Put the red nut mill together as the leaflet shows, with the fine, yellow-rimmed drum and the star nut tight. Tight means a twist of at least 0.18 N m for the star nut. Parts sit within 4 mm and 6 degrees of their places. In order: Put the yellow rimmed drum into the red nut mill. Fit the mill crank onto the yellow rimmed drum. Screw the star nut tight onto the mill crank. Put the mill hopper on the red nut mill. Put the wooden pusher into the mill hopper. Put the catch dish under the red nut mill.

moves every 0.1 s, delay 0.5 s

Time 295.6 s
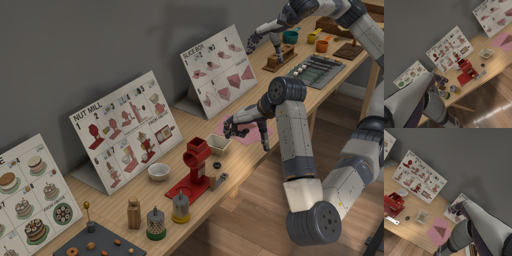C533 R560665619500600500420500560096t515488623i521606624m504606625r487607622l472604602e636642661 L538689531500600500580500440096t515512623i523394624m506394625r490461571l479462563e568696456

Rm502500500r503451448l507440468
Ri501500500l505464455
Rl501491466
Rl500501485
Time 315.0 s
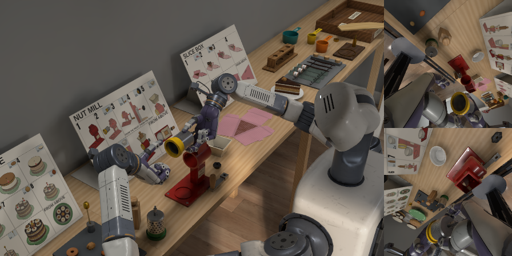C533 R495709562440500420505600496046t515515625i524577626m507576625r490543556l478542551e601713597 L478709538559500580486401510078t515500624i523407625m506406625r490460566l479461559e466714428

L510500515
L507500510
L505500506
hold
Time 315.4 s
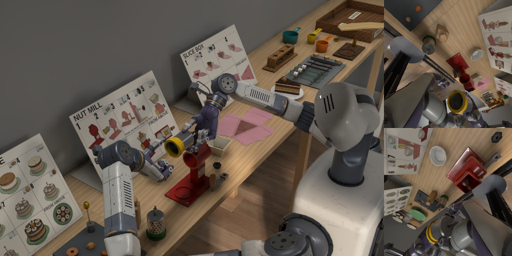C533 R495709562440500420505600496046t515515625i524577626m506576625r490543556l478542551e601713597 L481709543559500580486401510078t515500624i523407625m506406625r490460566l479461559e466714431

hold
hold
Lt500494500i500507500m500506500
Lt500488500i500513500m500512500
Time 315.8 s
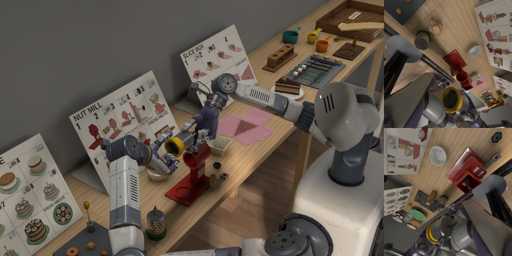C533 R495709562440500420505600496046t515515625i524577626m506576625r490543556l478542551e601713597 L485709548559500580487401509078t515500624i523407625m506406625r490460566l479461559e467714436

Lt500488500i500513500m500512500
Lt500489500i500506500m500511500
Lt500495500m500501499
L500499500t501480498i499510499m500507498r500500497l500500498
Lt502466493i499517498m500514496l501500497
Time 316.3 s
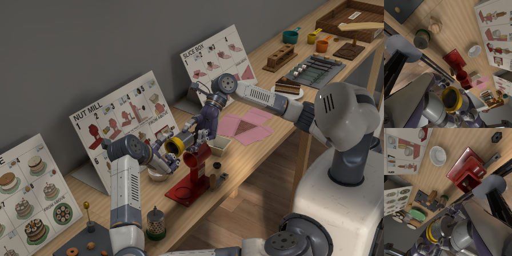C533 R495709562440500420505600496046t515515625i524577626m506576625r490543556l478542551e601713597 L485709549559500580487401509071t515496624i523411625m506410625r490460566l479461559e467714437

Lt503464491i498519497m500517496r500500497
Lt504462490i498523496m500521495r500500497l501499498
Li498524496r500500497l501500498
Lr500500497l500500498
Lr500500497l500500498
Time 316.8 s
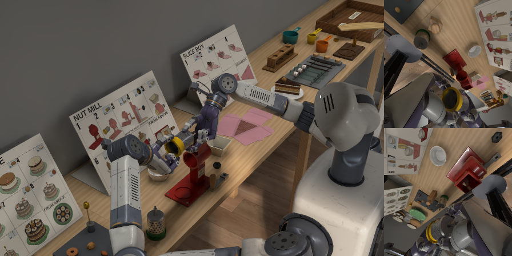C533 R495709562440500420505600496046t515515625i524576626m506576625r490543556l478542551e601713597 L485709549559500580487401509056t515488625i524417625m506417625r490460565l479461559e467714437

Lt503463490i498522496m500519495l500500498
Lt503465491i498520497m500517496r500499498l500499498
Rt500508499i499495499m500497499 Lt503468492i498519497m500516496r500499498
R500501500500500499500t501500500i500500501m500499500 Lt503470493l500499499
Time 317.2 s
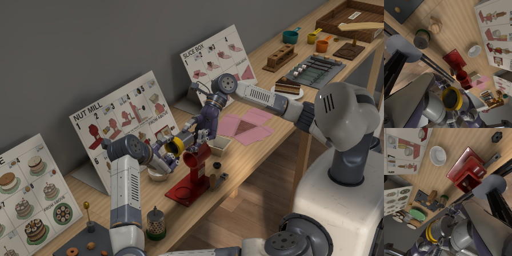C533 R495709562440500420505600496046t515515625i524576626m506576625r490543556l478542551e601713597 L485708549559500580487401509054t515487625i524418625m506418625r490460561l479460555e467714437

Rt500498500i500502500m500502500 Li498518498m499515497r500499499l500499499
Rt500496500i500504500m500504500
R503500504t500491500i500511499m500512500r500499502l500499501 Lr499499499l500499499
R509499511t500489500i500511500m500512500r500496504l501497503
R516499522t500494500r500499505l501498505 L499503498496499499500
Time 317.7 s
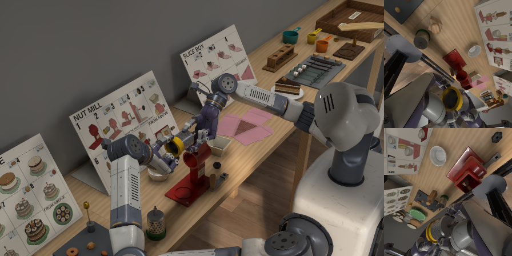C533 R495709562440500420505600496047t515514624i524577626m506576625r490543556l478542551e601713597 L485709549559500580487401509054t515487624i525418625m507419625r490459557l479459552e467714437

R523500532t500499500i500502500r500499503 L497508493488498499500
R527497536506496502500r500501504l500500502 L495521492480497496500
R527492535517488505500r500501503l500500503 L495540496472496492500t502469493i498519497m500516496r500499500
R524490530526482507500r500501503 L496554507474496485500
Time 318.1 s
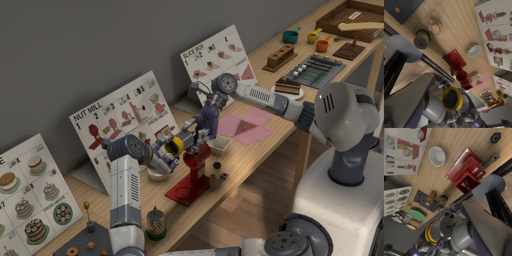C533 R496709563440500420506600496062t515507625i524585626m506584626r490542557l478541551e601713597 L485708549559500580487401509054t516487624i524418626m506419625r490458556l478458551e467714437

R521491525530479507500r500500502 L497559522483496478500
R519496519531478506500l500500502 L501550528493497477500
R518502515532478506500r500499501 L505533526500499483500
R517509511532478506500r500499501 L506515516503500491500e508510515
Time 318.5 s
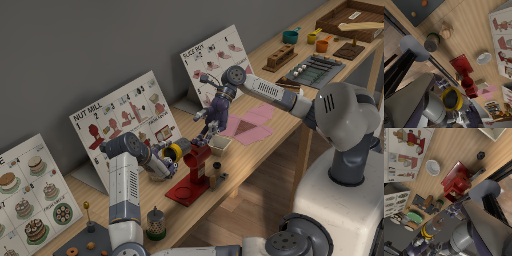C533 R506709576443504418504600502070t515504625i524589626m506589625r490541562l478539556e608711599 L483715546557514581483406528054t516487624i524418626m506419625r490458556l478458551e466711437

R516514509531478506500 L504505507503500496500
R514521507530478506500l501500500e516497501 L501501502
R512527506530479506500e520499501
R511534505530479505500
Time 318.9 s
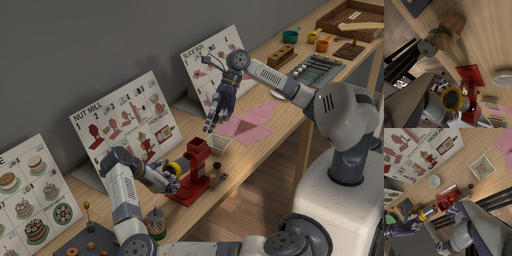C533 R516708585467536413489591541070t515504625i524589626m506590625r490541565l478539559e608704600 L483736555558516580458422546054t516487624i524418625m506419625r490457556l478458551e471717450

R511541504530478505500
R510547503531477505500
R509553501530478505500
R508554500528479505500
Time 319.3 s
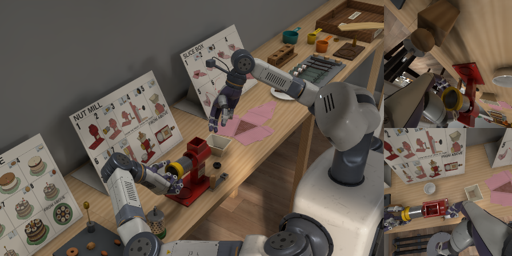C533 R523716589488570429465564569070t515504625i524589626m506590625r490541566l479539560e612701601 L484738558559510580453424544054t516487624i524418625m506419625r490457556l478458551e473720454

R506554499525480504500
R504543499520485503500
R503530498513490502500
R501516499507494502500
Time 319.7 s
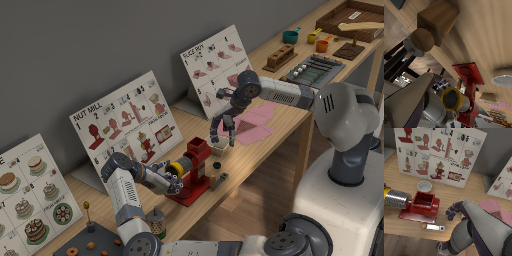C533 R527734592500593463439529574070t515504625i524589626m506590625r490541566l479539560e622704600 L485739558559510580453423544054t516487624i524418625m506419625r490457556l478458551e473720454

R500507499503498501500
hold
hold
R500500501500500500500 Lt501469493m500515497
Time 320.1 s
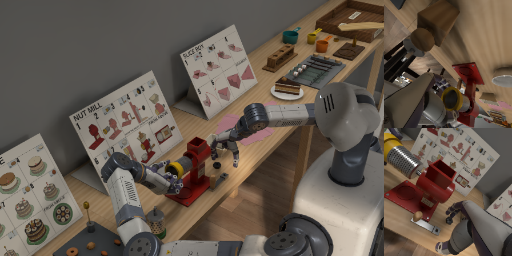C533 R530754593501600495421504561070t515504625i524589626m506590625r490541566l479539560e630710598 L485739558559510580453423544054t516487624i524418625m506419625r490457556l478458551e473720454

hold
hold
hold
hold
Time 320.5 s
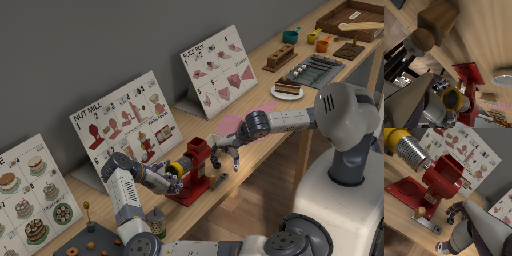C533 R530757593500600500419500559070t515504625i524589626m506590625r490541566l479539560e631711597 L485739558559510580453423544054t516487624i524418625m506419625r490457556l478458551e473720454

hold
hold
Lt502470493
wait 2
Rt500511500i500490500m500488500 L502501502501501499500
L503503504503501497500
Rt500510500i500490500m500488500 L505506507506502495500
Rt500509500 L505508508508502495500
Rt499508500i500494500m500495500 L507506509506502496500
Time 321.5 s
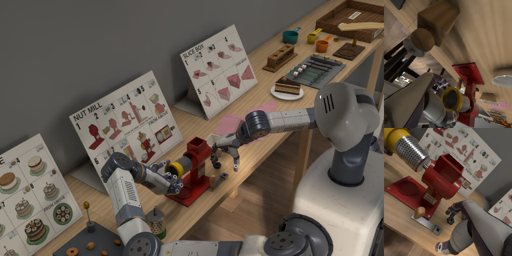C533 R530757593500600500419500559070t515504625i524589626m506590625r490541566l479539560e631711597 L484739558559510580453423544054t515488624i524418625m506419625r490457556l478458551e473720454

Rt499503500i500495500 L507504510504501497500
Ri500498499 L507501510
Rt501506499i499495499m500496499r500500499l500500499 L508501511500500500500
Rt500502500i500499500m500499500r500500501l500499500 L511500515499499501500
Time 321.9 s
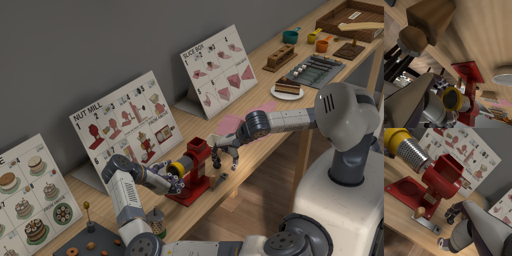C533 R530757593500600500419500559049t516514625i524579626m506577626r490541566l479539560e631711597 L486740559561505579451424542054t515488624i524418625m506419625r490457556l478458551e474722455

R500501500l500500501 L514500519498498501500
R501508500t500498500r500500501l500500501 L515500521498498501500
R501517500 L515499520
R500524500e501504499 L512500516499499501500
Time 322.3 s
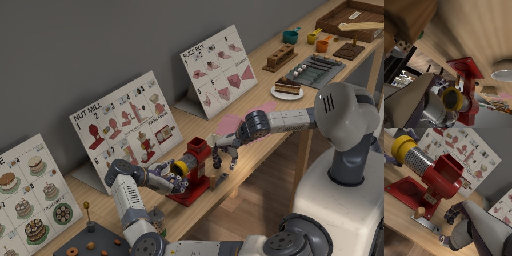C533 R530757593500600500419500559037t515520625i524573626m506573625r490541566l479539560e631711597 L489741563562497578448423538054t515488624i524418625m506419625r490457556l478458551e477725459

R500527500 L508500512
R500521500 L505500507
R500514500 L504500505
R500507500
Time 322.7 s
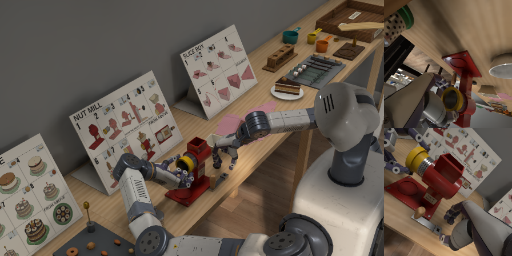C533 R530758593500600500419500559034t515522625i524572626m506571625r490541566l479539560e632711597 L494741570561499579449423539054t515488624i524419625m506419625r490457556l478458551e480724464

hold
hold
Rt500506500i500493500m500494500
Rt500504500i500497500m500498500
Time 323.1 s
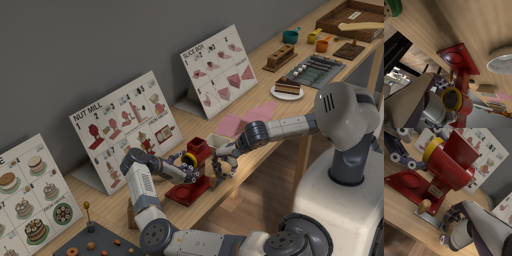C533 R530767593500600500419501559035t515522624i524572626m506571625r490541566l479539560e632713597 L498741575560500580449423539054t515488624i524419625m506419625r490457556l478458551e482723468

Rt501516496i499492498m500493497r500500498l500500498
Rt502528491i498486496m500487495r500500497l501500497
Rt504534485i498482494m500483493r500500497
Rt504529487r500500497l501501497
R500499500t504530486i497483494m499484493r500500497 L502500502500500501500
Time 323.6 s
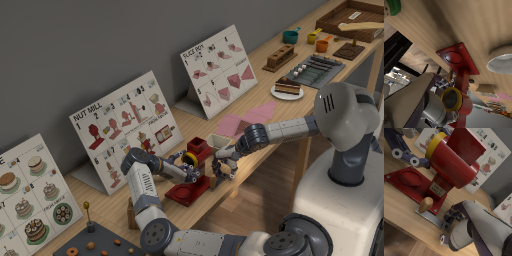C533 R530769593500600500419500559032t515523624i524570626m506570626r490541566l479539560e632714597 L498741575560500580449423539054t515488624i524419625m506419625r490457556l478458551e482723469

R500493500i497483494r500500497l500500498 L502500502503500506500
R501486501499500501500r500500497l500500498 L502500501508501512500
R507475504492503502500l500500498 L502500501514501520500e491501484
R514468507483507503500r500501497l500501498 L502500501518501526500t503468493i497519497
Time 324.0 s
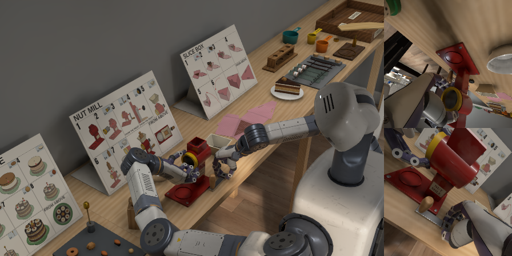C533 R530769593500600500419500559016t516533623i524564625m507565624r490540564l479539557e632714597 L498741575560500580449423539054t515488624i524419625m506419625r490457556l478458551e482723469

R524465512475510504500 L502499501520501529500
R531469515470512504500 L503500501521501529500
R534473518468513503500m499485494r499501499l500501499 L502500501521501530500
R531477519467513502500 L503500501521500530500t501467493m501515496e493504479
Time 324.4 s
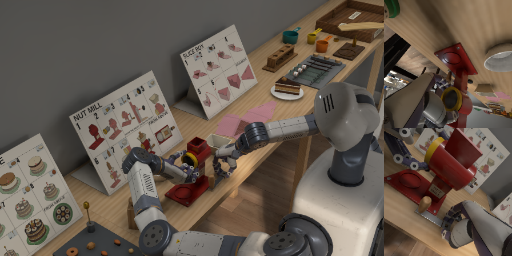C533 R530767593500600499419500559016t516533623i523564625m507564624r490540560l479540554e632713597 L498742575560501580455418535054t515488624i524419625m506419625r490457556l478458551e481724467

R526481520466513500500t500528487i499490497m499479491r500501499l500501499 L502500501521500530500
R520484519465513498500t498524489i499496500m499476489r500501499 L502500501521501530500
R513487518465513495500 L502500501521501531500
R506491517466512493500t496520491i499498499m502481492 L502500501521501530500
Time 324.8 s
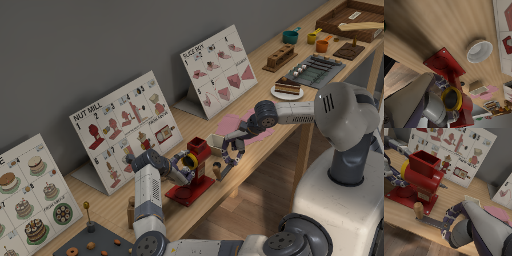C533 R538754596493595470427516566016t516533623i524564625m506564624r490541557l479541552e644704595 L498742575561501580489401510054t517488624i523418625m506419625r490457556l478458551e477725458

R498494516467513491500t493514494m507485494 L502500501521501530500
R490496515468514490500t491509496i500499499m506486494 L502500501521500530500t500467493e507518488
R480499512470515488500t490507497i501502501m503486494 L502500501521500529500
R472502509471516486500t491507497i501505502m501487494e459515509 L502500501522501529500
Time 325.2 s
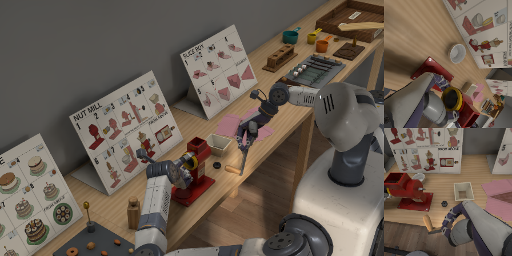C533 R549744602482572432439546565003t520541621i522552622m503566625r490542556l478542551e652699592 L498742575560502580529407480054t517488624i523418625m506419625r490457556l478458551e475728450

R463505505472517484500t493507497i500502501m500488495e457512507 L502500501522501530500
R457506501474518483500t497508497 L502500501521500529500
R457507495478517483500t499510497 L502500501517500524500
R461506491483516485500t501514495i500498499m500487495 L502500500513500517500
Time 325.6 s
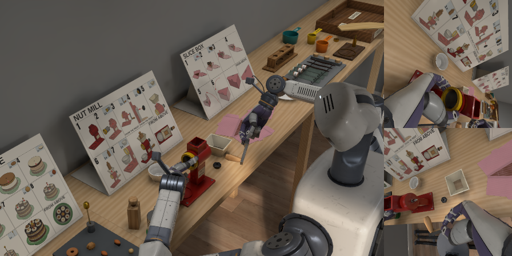C533 R548740607473537411456578545005t519539622i522552622m505567626r490543556l478542551e644704595 L498742576560503580562436455054t516488624i523418625m506419625r490457556l478458551e476733444

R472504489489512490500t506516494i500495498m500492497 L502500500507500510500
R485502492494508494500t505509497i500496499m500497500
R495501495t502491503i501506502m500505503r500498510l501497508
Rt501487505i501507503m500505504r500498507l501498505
